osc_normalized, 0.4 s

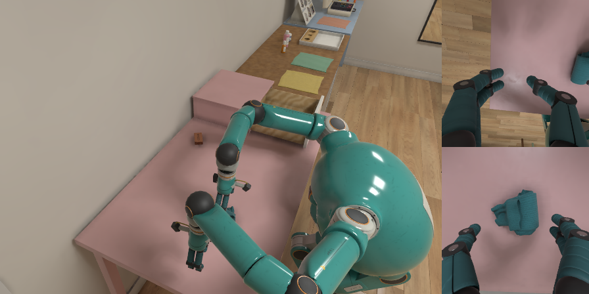R 468 90 97, -1 -1 -100, 17 99 -1, 120, tips 0 -69 145, 12 68 146, -12 68 146. L 509 319 118, 1 -1 -100, -17 -99 1, 38, tips 0 28 146, 12 -27 147, -12 -27 146. Base. Camera 388 803 949, 11 -76 -64, -99 -16 2

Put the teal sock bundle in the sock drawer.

[0.003, 0.015, 0.001, 0.000, 0.000, 0.000, -0.91, 0.000, 0.000, 0.000, 0.000, 0.000, 0.000, 0.000, 0.000, 0.000, 0.007, 0.023, -0.001, 0.000, 0.000, 0.000, 0.39, 0.000, 0.000, 0.000, 0.000, 0.000, 0.000, 0.000, 0.000, 0.000, 0.000, 0.000, 0.000]
